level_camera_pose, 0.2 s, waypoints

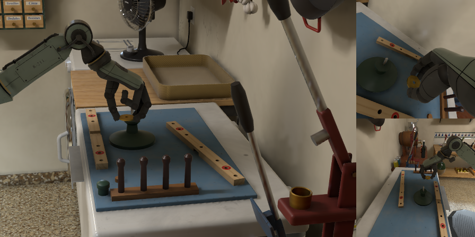R -129 547 1482, 0 100 0, 99 0 13, 34, tips 20 29 148, 31 81 150, 8 82 150, -13 52 68. Base. Camera 681, 1 35 94, 100 -3 0
R468637620500600500599500513034t500500500i500500500m500500500r500500500 B500500500

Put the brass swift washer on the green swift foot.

R469632632500600500599500514019t501518496i498491498m500491497
